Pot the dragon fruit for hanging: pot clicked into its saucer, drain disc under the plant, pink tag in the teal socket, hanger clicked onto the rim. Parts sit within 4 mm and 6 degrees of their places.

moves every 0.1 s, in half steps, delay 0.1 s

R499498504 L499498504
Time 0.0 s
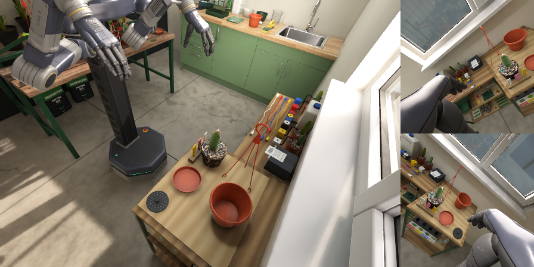C547 R436577387500600500585500448096t515488623i521606624m504606625r487607622l472604602e370588390 L502585453500600500415500552096t515512623i521394624m504394625r487393622l472396602e429588480

R499492504 L499494504
R499480504e500482500 L499480504e502482501
R499464504e502466501 L499464504e502466501
R499452504e504458501 L499452504e504458501
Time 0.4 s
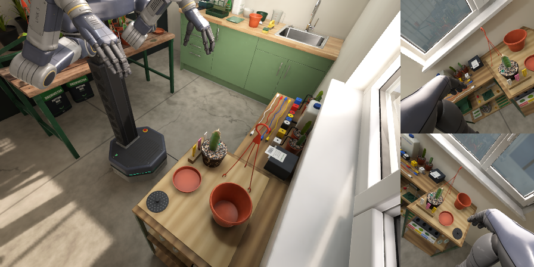C547 R436573387500600500585500448096t515488623i521606624m504606625r487607622l472604602e370584390 L502580453500600500415500552096t515512623i521394624m504394625r487393622l472396602e429584480

R498460506e504464499 L499460504e504464499
R499462504e500464500 L499462504e503464499
R499460502e500462500 L499462504e500462500
R499464502e500466500 L499464504e500464500
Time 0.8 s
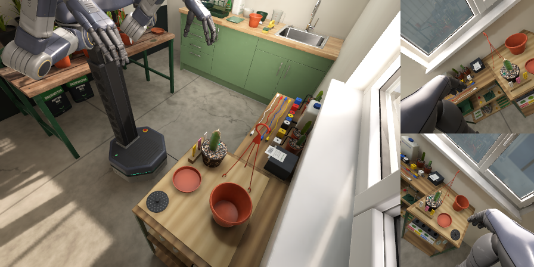C547 R436564387500600500585500448096t515488623i521606624m504606625r487607622l472604602e371575390 L502571453500600500415500552096t515512623i521394624m504394625r487393622l472396602e429575480

R499468504e500470500 L499470504e501468498
R498478506e498478499 L499480504e499476497
L499492504
hold
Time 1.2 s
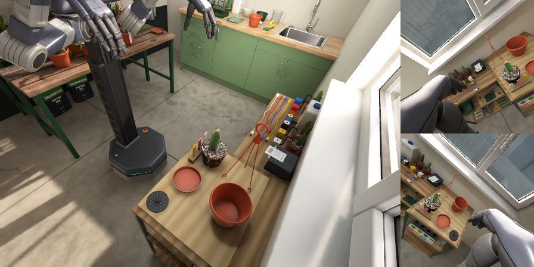C547 R436559387500600500585500448096t515488623i521606624m504606625r487607622l472604602e370570390 L502567453500600500415500552096t515512623i521394624m504394625r487393622l472396602e429571480

hold
hold
R501496504
Le513510500
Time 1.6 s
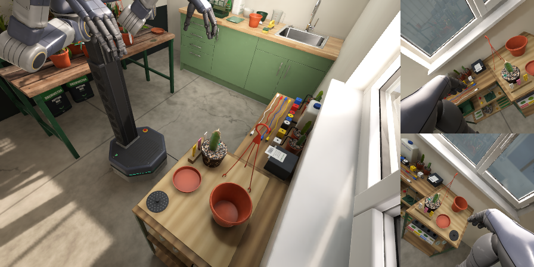C547 R436559387500600500585500448096t515488623i521606624m504606625r487607622l472604602e370571390 L502567453500600500415500552096t515512623i521394624m504394625r487393622l472396602e429571480

Le525522500
Le534524500
Le537522501
hold
